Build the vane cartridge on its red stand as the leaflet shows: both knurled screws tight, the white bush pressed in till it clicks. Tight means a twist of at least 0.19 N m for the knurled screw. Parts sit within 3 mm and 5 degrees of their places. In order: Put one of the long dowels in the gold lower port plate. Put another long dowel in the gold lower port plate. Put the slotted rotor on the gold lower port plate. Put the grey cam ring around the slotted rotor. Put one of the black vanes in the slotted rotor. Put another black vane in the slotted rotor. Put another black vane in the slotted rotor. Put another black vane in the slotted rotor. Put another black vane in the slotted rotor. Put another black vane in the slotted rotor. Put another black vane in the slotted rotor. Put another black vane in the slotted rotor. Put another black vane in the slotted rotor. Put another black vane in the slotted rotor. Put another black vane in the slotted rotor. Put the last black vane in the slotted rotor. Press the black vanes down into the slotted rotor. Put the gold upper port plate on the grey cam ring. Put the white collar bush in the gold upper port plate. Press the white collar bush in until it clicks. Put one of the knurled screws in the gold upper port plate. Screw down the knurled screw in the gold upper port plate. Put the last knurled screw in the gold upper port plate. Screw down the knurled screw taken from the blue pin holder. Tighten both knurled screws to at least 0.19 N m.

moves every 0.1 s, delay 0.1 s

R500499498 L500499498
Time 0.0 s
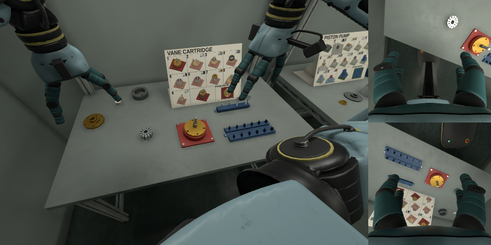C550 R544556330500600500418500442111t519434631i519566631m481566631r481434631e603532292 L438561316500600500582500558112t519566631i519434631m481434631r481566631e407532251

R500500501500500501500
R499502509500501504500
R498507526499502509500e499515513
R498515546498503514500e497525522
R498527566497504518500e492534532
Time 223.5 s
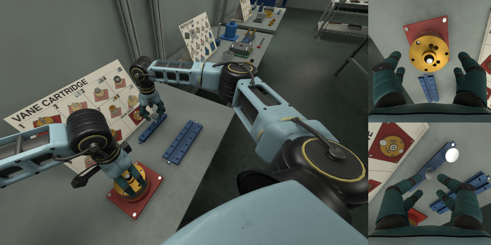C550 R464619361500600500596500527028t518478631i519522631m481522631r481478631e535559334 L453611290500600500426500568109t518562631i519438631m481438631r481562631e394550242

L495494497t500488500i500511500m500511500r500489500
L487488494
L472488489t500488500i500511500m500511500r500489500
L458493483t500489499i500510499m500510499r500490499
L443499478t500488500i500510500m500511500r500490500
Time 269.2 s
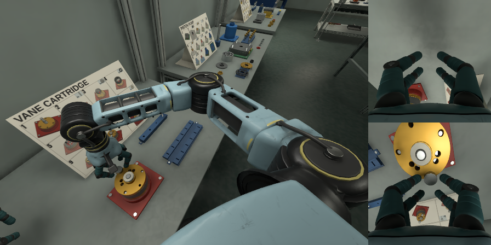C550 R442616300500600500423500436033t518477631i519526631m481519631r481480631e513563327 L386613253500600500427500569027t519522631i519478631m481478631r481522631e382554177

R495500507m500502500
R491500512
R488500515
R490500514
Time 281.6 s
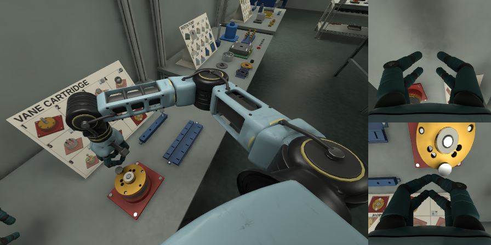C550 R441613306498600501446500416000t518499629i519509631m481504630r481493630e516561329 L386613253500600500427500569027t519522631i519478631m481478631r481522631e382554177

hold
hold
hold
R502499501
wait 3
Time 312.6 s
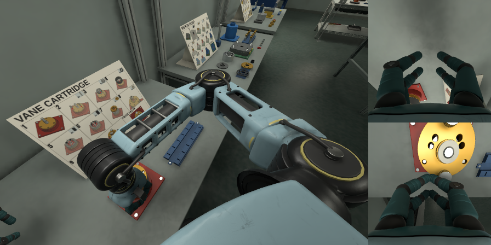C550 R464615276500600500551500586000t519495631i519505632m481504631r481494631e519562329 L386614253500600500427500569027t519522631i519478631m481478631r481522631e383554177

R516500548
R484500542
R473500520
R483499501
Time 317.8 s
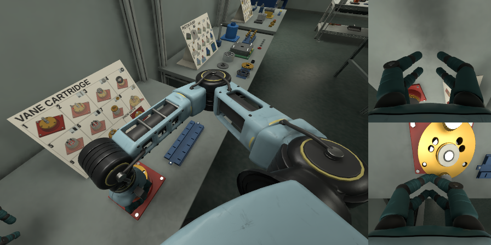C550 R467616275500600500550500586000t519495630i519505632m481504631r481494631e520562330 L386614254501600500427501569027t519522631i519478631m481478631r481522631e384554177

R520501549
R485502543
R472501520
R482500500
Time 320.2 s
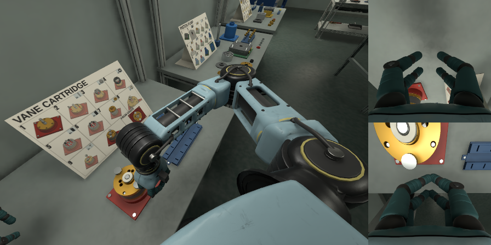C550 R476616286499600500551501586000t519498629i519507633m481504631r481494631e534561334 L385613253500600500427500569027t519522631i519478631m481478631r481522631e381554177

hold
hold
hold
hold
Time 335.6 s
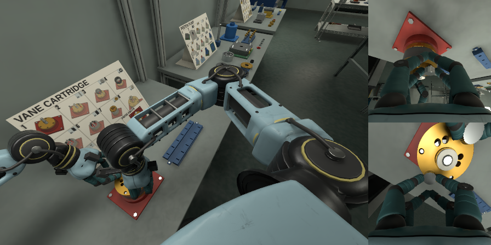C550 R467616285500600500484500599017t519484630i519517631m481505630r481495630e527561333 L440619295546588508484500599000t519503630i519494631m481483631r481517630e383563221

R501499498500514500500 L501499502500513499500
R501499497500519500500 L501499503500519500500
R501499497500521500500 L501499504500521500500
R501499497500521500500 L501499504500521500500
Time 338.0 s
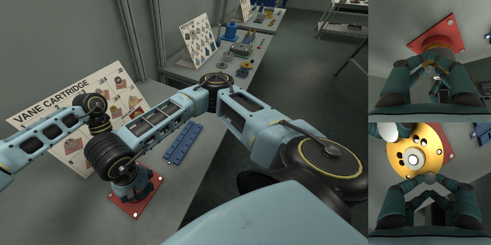C550 R464616280500600501593499536017t518484630i519517630m481505630r481495630e521565330 L443619300517588456593499536000t519503630i519494631m481484631r481517630e406562252

R500499499500508501500
hold
hold
hold
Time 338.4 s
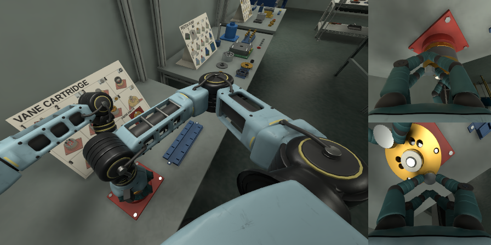C550 R464616280500600500596500527017t518484630i519517630m481505630r481495630e521564330 L443619300513588454596499527000t519503630i519494631m481484631r481517630e408562254

hold
Rt500519491i500471485m500475483r500526483 Lt500479486i500533475m500535478r500464479
Rt500507498i500489497m500491496r500509496 Lt500488492i500523484m500527486r500473486
Rt500499500i500501500m500501500r500499500 Lt500507499i500501496m500508496r500491496
Rt500497500i500503500m500503500r500497500 Lt500520501i500484500m500494500r500506500
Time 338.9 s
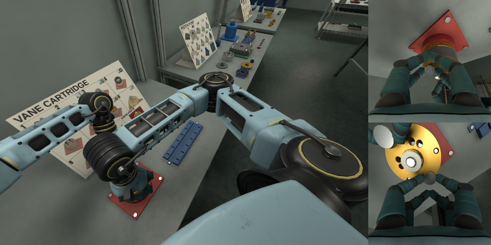C550 R464616280500600500596500527019t518483631i519518631m481506630r481495630e521564330 L443619300513588455596499527000t519504630i519494630m481483631r481517630e408562254

Rt500496500i500505500m500505500r500495500 Lt500520502i500481502m500492501r500508501
Rt500491500i500510500m500516500r500484500 Lm500492501r500508501
Rt501491500i500507500 Li500491501m500495500
Rt501496500i500502500m500513501r500487501 L500499499m500498500r500502500
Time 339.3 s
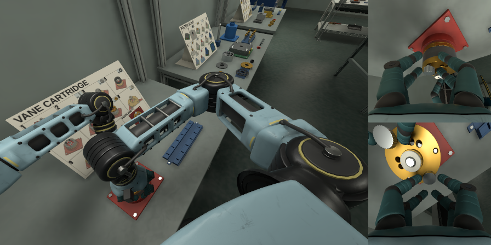C550 R464616280500600501596500527032t518476631i519525631m481515630r481485631e521564330 L443619300513588455596499527030t519524631i519478631m481476631r481524631e408562254

Rt500501500
Lm500501500r500499500
hold
Ri500499500r500499500
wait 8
L500500498
hold
hold
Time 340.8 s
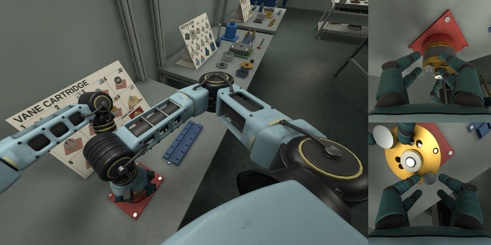C550 R464616280500600501596500527033t518475631i519525631m481524631r481476631e521564330 L443618300513588455596499527033t519525631i519476631m481475631r481524631e408562254

hold
R503499500500484500500 L497499497500484501500
R505499501500467500500 L494499496500467501500
R507499503500454500500 L492499494500455500500
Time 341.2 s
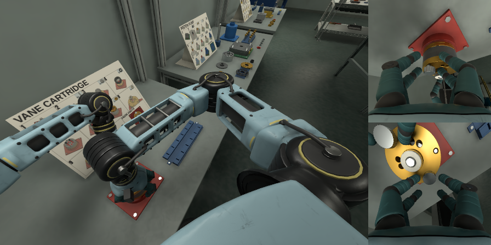C550 R464616280500600500595500530033t518475631i519525631m481524631r481476631e521564330 L443619300514588455595500530033t519525631i519476631m481475631r481524631e407562253

R506500504500451499500 L491500493500451500500e466504466
R506500505500451500500 L493499491500450499500e465501462
R505500505500450500500 L494500491500450499500
R505499506500450500500 L496499490500450499500
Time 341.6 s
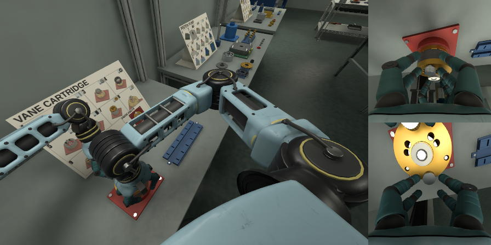C550 R466616282500600500566500575033t518475631i519525631m481524631r481476631e523563331 L441619298535589469566500575033t519525631i519475631m481476631r481524631e396563243

R504499507500450500500 L497499489500450499500
R502499507500450500500 L498499489500450499500
R501500507500453500500 L499499490500453499500
R501500505500466500500 L501499492499466499500
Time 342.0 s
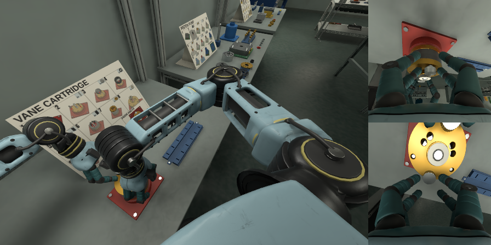C550 R467616284499600500513500599033t518475631i519525631m481524631r481476631e526561332 L440619296546589495513499599034t519525631i519475631m481476631r481524631e386563228

R501500502
hold
hold
hold
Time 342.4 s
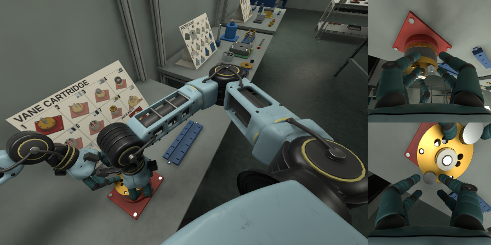C550 R467616286499600500484500599033t518475631i519525631m481524631r481476631e527560333 L439618294547588508483500599034t519525631i519475631m481476631r481524631e383563220

hold
hold
L501499501
R501499500 L502499503
L502499503501500501500
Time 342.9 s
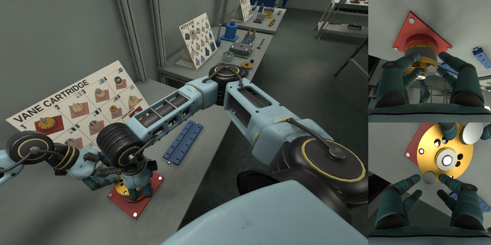C550 R467616285500600500484500599033t518475631i519525631m481524631r481476631e527560333 L440618294547588508483500599034t519525631i519475631m481476631r481524631e383563220

hold
hold
L501500499500500500500
hold
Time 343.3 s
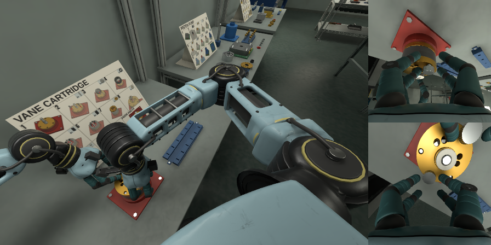C550 R467616286500600500484500599033t518475631i519525631m481524631r481476631e527560333 L440618295546588508483499599034t519525631i519475631m481476631r481524631e383563221

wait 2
Rt500504500i500495500m500495500r500506500 Lt500495500i500505500m500505500r500495500
hold
Rt500504500i500495500m500495500 Lt500495500m500505500r500495500
Rt500504500i500495500m500495500r500506500 Lt500495500i500505500m500505500r500495500
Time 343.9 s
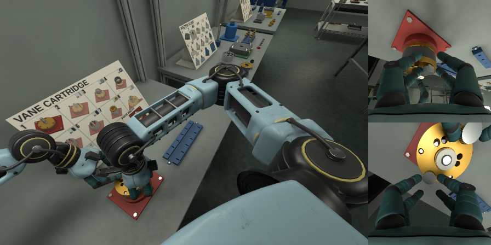C550 R467616286500600500484500599026t518478631i519521631m481520631r481480631e527560333 L440618295546588508483500599026t519521631i519479631m481479631r481521631e383563221

Rt500504500i500495500m500495500r500505500 Lt500495500i500505500m500501500r500495500
Rt500504500i500495500m500495500r500506500 Lt500495500r500495500
Rt500499500i500501500m500495500r500506500 Lt500495500i500505500r500499500
Ri500501500m500495500r500506500 Lt500495500i500505500m500500499r500500499
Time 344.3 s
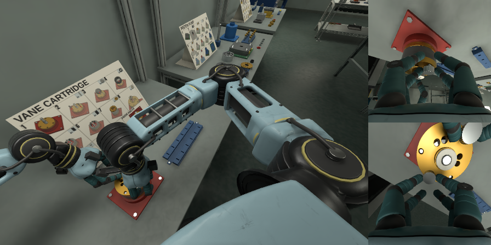C550 R467616286499600500484500599021t518481631i519518632m481515631r481486631e527560333 L440618295546588508483500599015t519515631i519484631m481479632r481517632e383563221

Rm500495500r500506500 Lt500495500i500505500
Rm500495500r500506500 Lt500495500i500505500
Rm500495500r500506500 Lt500495500i500505500
Rm500495500 Lt500495500i500505500
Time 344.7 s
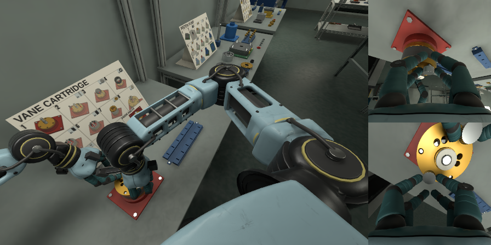C550 R467616286499600500484500599023t518480631i519519632m481510631r481492631e527560333 L440618295546588508483500599004t519509631i519489631m481479631r481518631e383563221

Rt500504499i500492498m500494497r500506497 Lt500496500i500505500r500501500
Rt500515495i500477491m500480489r500520488 L500499499t500499500i500501500r500499500
Rt500502500i500499499m500496499r500502499 Lt500494496i500510495m500511497r500490497
Rt500508497i500485494m500485493r500515493 Lt500485491i500522487m500524490r500476490
Rt500518492i500472485m500473483r500527482 Lt500478485i500532476m500535481r500466480
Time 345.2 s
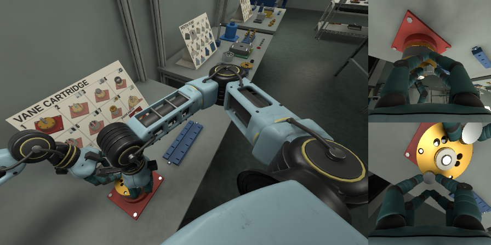C550 R467616286500600500484500599020t518481631i519518631m481507631r481495631e527560333 L440618295546588508483500599000t519505631i519493631m481480631r481517631e383563221

Rt500525488i500462477m500464473r500536472 Lt500477485i500533475m500536479r500464478
Lt500478486r500465478
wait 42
R501499498500507500500 L501499501500507500500
R501499497500514500500 L500499502500514500500
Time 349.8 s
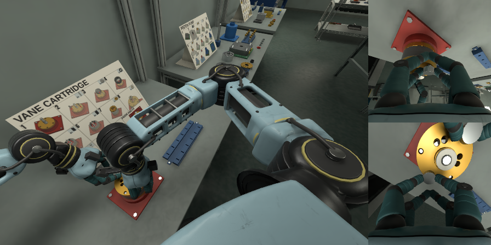C550 R467616286500600500484500599017t518483630i519516631m481505631r481496631e527560333 L440618295546588508483500599000t519504629i519494630m481481630r481515630e383563221

R501499496500519500500 L500499503500520500500
R501499496500521500500 L501499504500521500500
R500499495500522500500 L501499504500522500500
R500499496500521500500 L501499504500520500500
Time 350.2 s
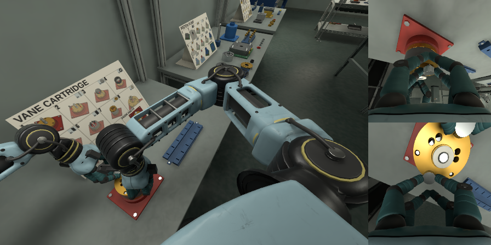C550 R467616285500600500502500600017t518483630i519516631m481505631r481496631e526561333 L440619296547588499502500600000t519504629i519494630m481481630r481515630e385563226

R500499497500515500500 L501499502500514500500
L501499501501507500500
hold
hold
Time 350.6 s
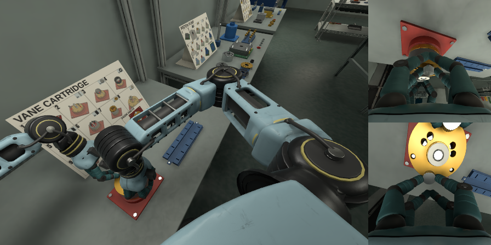C550 R467616284500600500520500598017t517483630i519516631m481505631r481496631e525561332 L440619297546588490520500598000t519504629i519494630m481481630r481515630e387564231

L500499499500500500500
hold
hold
hold
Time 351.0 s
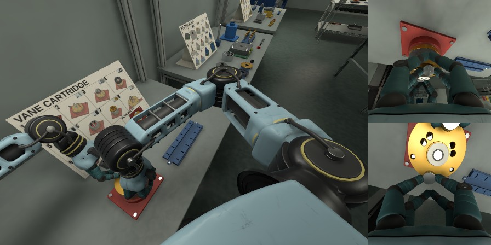C550 R467616284500600500521500598017t517483630i519516631m481505631r481496631e526561332 L440619297546588490521500598000t519504629i519494630m481481630r481515630e387564231

Rt502523489i499464478
Ri499464478
R501499499500502500500i499464478 L500499500500502500500
R500499498500508500500i499464478 L501499501500508500500
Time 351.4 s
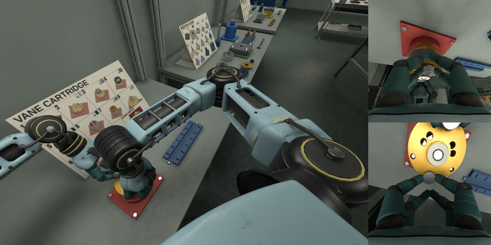C550 R467616284500600500521500598017t518482630i519516631m481505631r481496631e526561332 L440619297546588490521500598000t519504629i519494630m481481630r481515630e387564231

R500499497500515500500i499464478 L501499503500515500500
R499499496501520500500i499464478 L501499503500519500500
R499499496501522501500i499464478 L502499504500521500500
R498499496500523501500i499464478 L502499504500521500500
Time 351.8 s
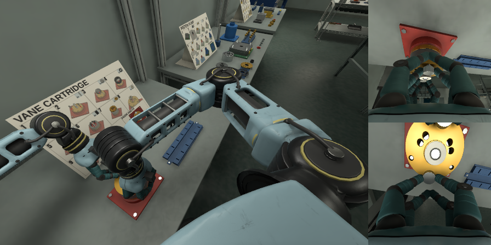C550 R467616283500600500530500595017t518482630i519516631m481505631r481496631e525562332 L440619297545588485531500595000t519504629i519494630m481481630r481515630e389564234

R497499497500521501500i499464478 L502499504500520500500
R497499498500515500500i499464478 L501499502501514500500
Rt501523489i499464478
Ri499464478
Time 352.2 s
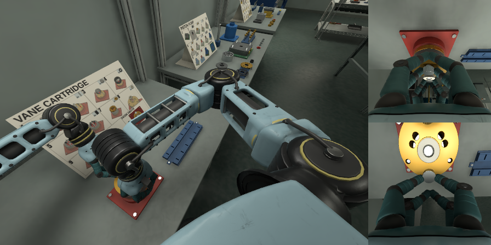C550 R467616282500600500554500584017t518483630i519516631m481505631r481496631e524562332 L440619298539588474554500584000t519504629i519494630m481481630r481515630e393564241

Ri499464478 L500499500
Ri498464478
Ri498464478
Ri498464478
Ri498464478
Ri498464478
Ri498464478 L500499501500502500500
Ri498464478 L501499502500508500500
Ri498464478 L502499503500515500500
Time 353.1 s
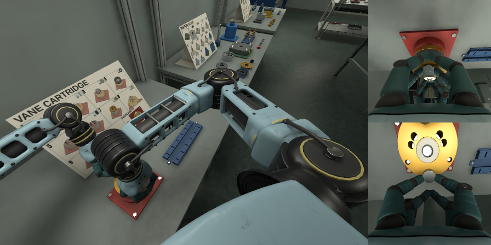C550 R467616282501600500555499583017t517483630i519516631m481505631r481496631e523563332 L440619299539588474556500583000t519504629i519494630m481481630r481515630e393564241

Ri498464478 L502499503500519500500
Ri498464477 L503499504500521500500
Ri498464477 L503499503500522500500
Ri498464478 L503499503500520500500
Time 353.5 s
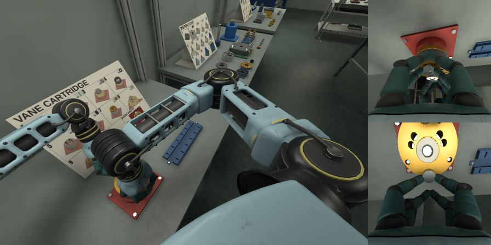C550 R466616282501600500555499583017t517483630i519516631m481505631r481496631e523563332 L441619299533588467571500570000t519504629i519494630m481481630r481515630e397563246

Ri498464477 L502499502500513500500
Ri498464478
Ri498464477 L500499501500502500500
Ri498464477
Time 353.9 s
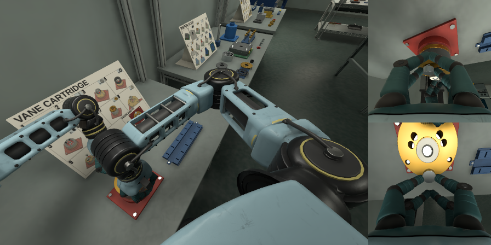C550 R466616282501600500555499583017t517483630i519516631m481505631r481496631e523563332 L442619300527588462582500557000t519504629i519494630m481481630r481515630e401563249

Ri497464477
Ri497464477
Ri497464477
Ri497464477
Ri497464477
R500500500500500500500i497464477 L500500500
Ri497464477
Ri497464477
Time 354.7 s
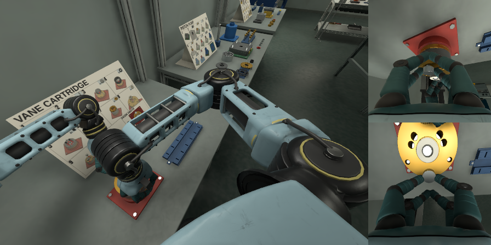C550 R467616282501600500555499583016t517483630i519516630m481505631r481496631e523563332 L442619300526588461583500556000t519504629i519494630m481481630r481515630e401563249

Ri497464478
R500500500500500500500i497464478
Ri497464477
Ri497464477
Ri497464477
Rt501517493i498472485m500472482r500528482 Lt500479487i500532476m500535480r500466479
Rt500506498i499490496m500490495r500510495 Lt500488492i500522485m500527487r500475487
Rt500499500i500501500m500501500r500499500 Lt500506500i500500497m500510497r500493497
Rt500497500i500503500m500503500r500497500 Lt500519502i500483501m500496501r500508501
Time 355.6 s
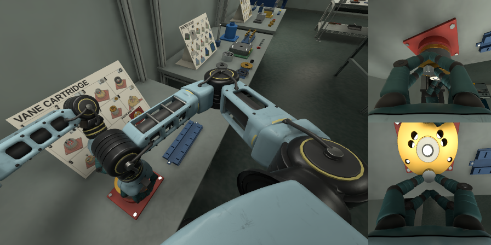C550 R467616282501600500554499584017t518483630i519516631m481506631r481496631e524562332 L442619300526588461583500556000t519504629i519494630m481481630r481515630e401563249

Rt500495500i500505500m500505500r500495500 Lt500519502i500481502m500494501r500510501
Rt501490501i500510500m500516500r500482500 Lm500494500r500510500
Rt501488501i500508500 Lr500506500
R501499498t501495501i500503500 L501499498m500499500r500502500
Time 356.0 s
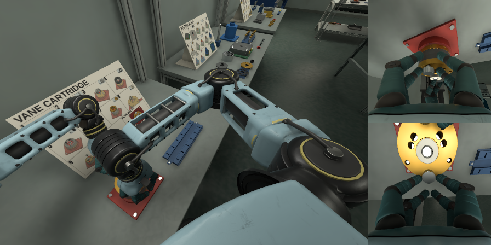C550 R467616282501600500555499584028t517477630i519521631m481512631r481489631e524562332 L442619300526588461583500556028t519522631i519479631m481476631r481523631e402563249

Rt501503500
Rm500503500 Lr500499500
Rt500504500
hold
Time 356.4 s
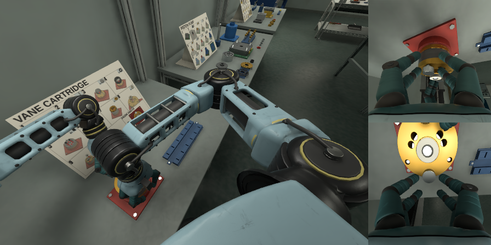C550 R467616282501600500555499584035t519474631i519525631m481524631r481476631e524562332 L442619299526588461583500556033t519524631i519476631m481475631r481525631e401563249

hold
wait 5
R500499502500488501500 L498499497500484500500
R500499504500474501500 L495499496500468500500
R500499506500462501500 L493499493500456500500
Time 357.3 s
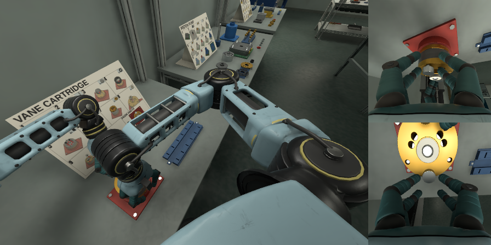C550 R467616282501600500553499585033t519475631i519525631m481524631r481476631e524562331 L442619299528588462581500559033t519524631i519476631m481475631r481525631e401563248

R500499506500458500500 L494499491500452499500
R501500506500457500500 L495499490500452499500
R501500506500459500500 L497499490500451499500
R501500504500471500500 L499499489500452500500
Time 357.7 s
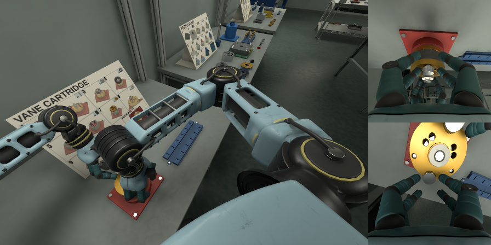C550 R467616284500600500510500600033t519475631i519525631m481524631r481476631e526561332 L440618298543589482540500592033t519524631i519476631m481475631r481525631e391564236

R501500502500484500500 L500499490500454499500
L501499492500467499500
hold
hold
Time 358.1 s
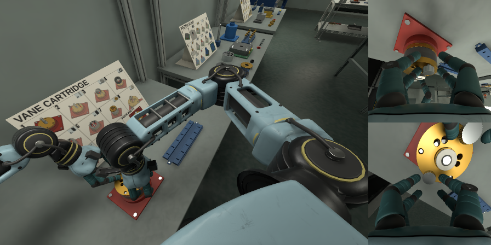C550 R467616286500600500483500599033t519475631i519525631m481524631r481476631e527561333 L440618295546588506488499599033t519524631i519476631m481475631r481525631e383564222

hold
hold
R501499499
hold
